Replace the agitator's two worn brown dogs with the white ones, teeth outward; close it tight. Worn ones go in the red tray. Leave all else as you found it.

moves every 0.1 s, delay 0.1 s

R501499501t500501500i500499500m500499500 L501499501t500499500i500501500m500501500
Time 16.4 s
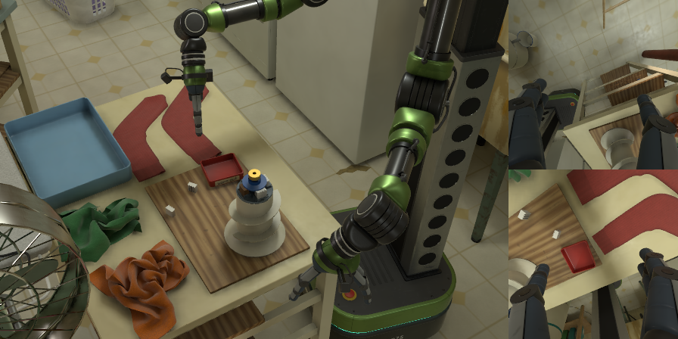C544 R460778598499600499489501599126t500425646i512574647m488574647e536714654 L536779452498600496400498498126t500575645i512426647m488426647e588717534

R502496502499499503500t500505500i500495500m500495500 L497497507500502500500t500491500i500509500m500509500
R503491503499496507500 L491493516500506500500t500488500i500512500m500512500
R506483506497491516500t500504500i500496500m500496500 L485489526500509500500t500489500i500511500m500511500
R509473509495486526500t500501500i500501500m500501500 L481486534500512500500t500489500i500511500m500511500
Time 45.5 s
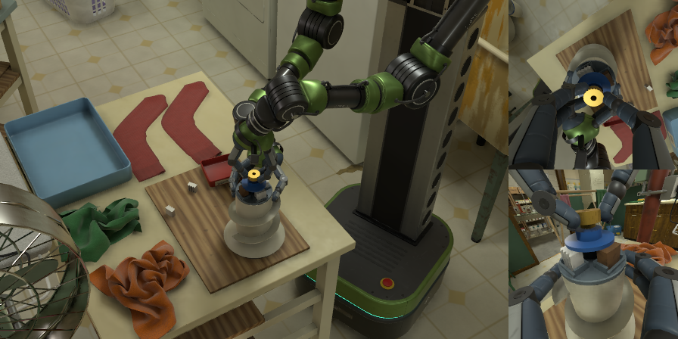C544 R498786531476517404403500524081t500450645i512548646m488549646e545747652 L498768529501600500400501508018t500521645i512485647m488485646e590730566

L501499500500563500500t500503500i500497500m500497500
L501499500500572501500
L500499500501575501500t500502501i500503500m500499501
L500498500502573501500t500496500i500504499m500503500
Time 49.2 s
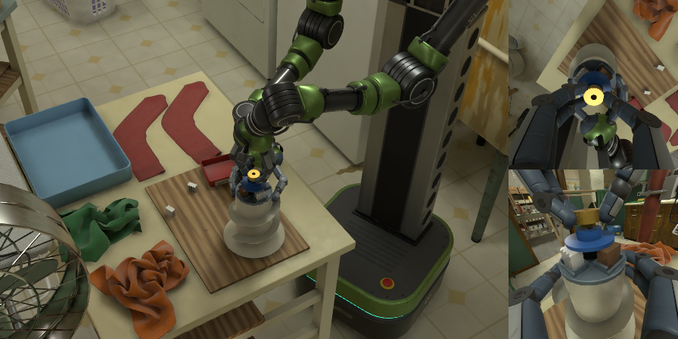C544 R498786531476517404403500524081t500450645i512548646m488549646e545747652 L498768529502600500405502532019t500521645i512484647m488486646e588728564

L500499501500511501500t500500499i500499500m500499499
L500499501500545500500t500502500i500498500m500498500
L501499500500564500500t500503500i500498500m500497500
L500499500500572501500
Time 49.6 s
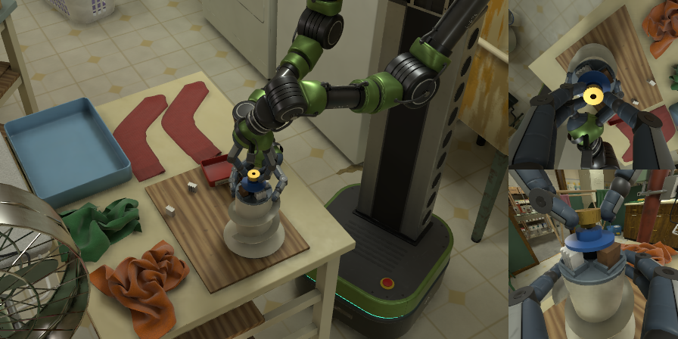C544 R498786531476517404403500524081t500450645i512548646m488549646e545747652 L498768529501600500403501524021t500522644i512482647m488484646e589729565

L500499501501575501500t500497501i500505499m500502501
L500498501502572501500t500493501
L501498501502562501500t500499500i500504499m500501500
L500498501502528501500t500497498i500506498m500503498
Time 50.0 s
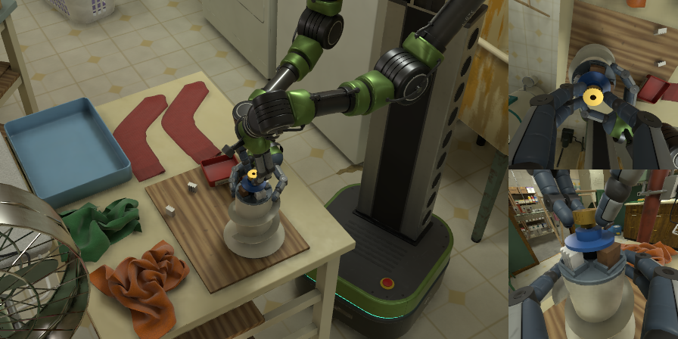C544 R498786531476517404403500524081t500450645i512548646m488549646e545747652 L498768529501600499448502586021t500521646i512482647m488484647e581720558

L500498501501489501500t500493496i500509496m500507497
L500498501500455500500t500494497i500508497m500506497
L501498501500436500500t500494498i500508497m500507497
L501498501500428500500t500496499i500506498m500505498
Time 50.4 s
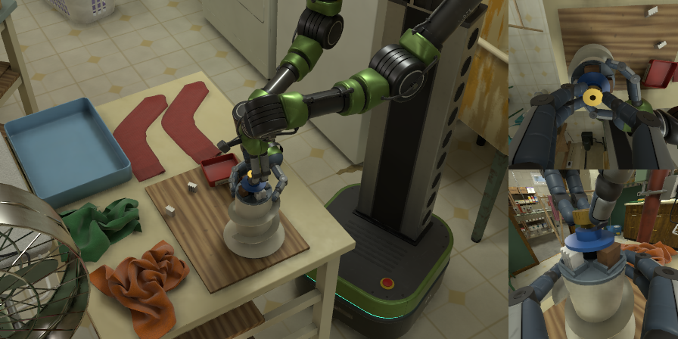C544 R498786531476517404403500524081t500450645i512548646m488549646e545747652 L498768529501600500456501590018t500519644i512484646m488484646e579719557

L501498501500425501500
L500498501500428502500t500494498i500507498
L500498501499438502500t500495498i500505498
L500498501499473502500t500498500i500502500m500501500
